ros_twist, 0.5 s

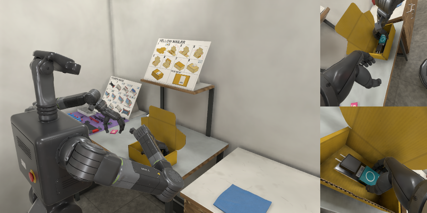R 505 -33 32, 3 0 -100, 100 1 3, 51, tips 16 12 125, 21 78 126, 4 77 126, -12 77 122, -28 83 109. L 399 202 151, 0 0 -100, -71 71 0, 56, tips 15 -11 124, 21 -82 125, 3 -83 126, -12 -82 121, -28 -84 109. Base. Camera -251 -802 720, 67 66 -34, 70 -71 0

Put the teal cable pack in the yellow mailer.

right_twist: {linear: {x: 0.000, y: 0.000, z: -0.006}, angular: {x: 0.00, y: 0.00, z: 0.00}}
right_gripper: {position: 0.055}
right_thumb: {thumb_x: -0.001, thumb_y: -0.041, thumb_z: 0.005}
right_index: {index_x: 0.000, index_y: 0.022, index_z: 0.002}
right_middle: {middle_x: -0.001, middle_y: 0.017, middle_z: 0.003}
right_ring: {ring_x: 0.001, ring_y: 0.009, ring_z: 0.000}
right_little: {little_x: 0.000, little_y: 0.005, little_z: 0.000}
left_twist: {linear: {x: 0.000, y: 0.000, z: 0.000}, angular: {x: 0.00, y: 0.00, z: 0.00}}
left_gripper: {position: 0.056}
left_thumb: {thumb_x: 0.000, thumb_y: 0.000, thumb_z: 0.000}
left_index: {index_x: 0.000, index_y: 0.000, index_z: 0.000}
left_middle: {middle_x: 0.000, middle_y: 0.000, middle_z: 0.000}
left_ring: {ring_x: 0.000, ring_y: 0.000, ring_z: 0.000}
left_little: {little_x: 0.000, little_y: 0.000, little_z: 0.000}
cmd_vel: {linear: {x: 0.000, y: 0.000}, angular: {z: 0.000}}
